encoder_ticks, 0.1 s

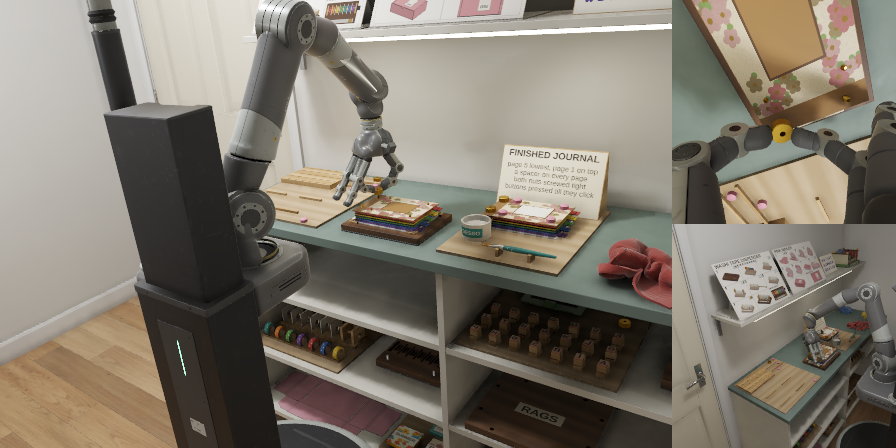R joints 28 19 32 109 -30 64 -160, 552 -5 900, 0 -1 -100, -89 45 0, 18, tips 0 -24 158, 30 108 171, 0 18 160, -30 111 168. Torso joints 632. Base. Camera -722 -909 1435, 71 60 -37, 61 -79 -11
2366,2269,2416,3290,1702,2780,227,18,0,-24,158,30,108,171,0,18,160,-30,111,168,632,0,0,2048

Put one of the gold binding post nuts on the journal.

2363,2274,2414,3295,1701,2770,235,4,0,-22,156,30,110,170,0,13,158,-30,113,167,632,0,0,2048
